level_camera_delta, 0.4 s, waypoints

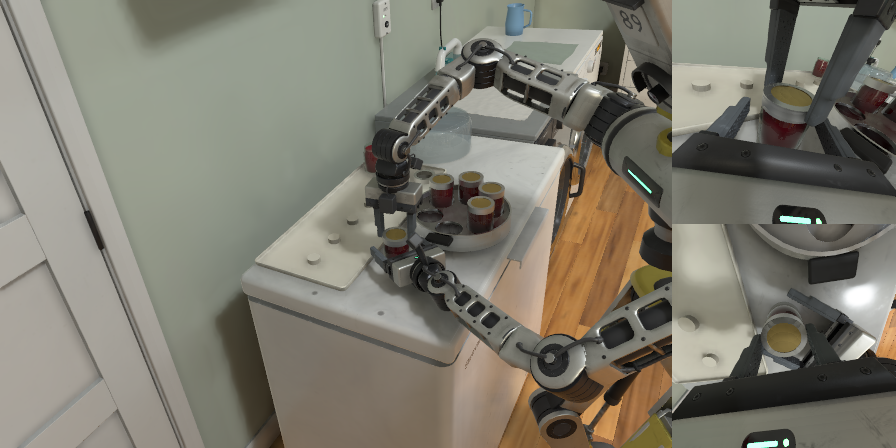R 60 686 1016, 0 100 0, 90 0 -44, 59. L 56 722 1022, -40 9 91, 92 0 40, 90. Base. Camera 1619, -6 54 84, 99 10 0

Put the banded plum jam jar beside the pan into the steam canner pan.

R511402517500469500490 L501499500500500500500 B500500500
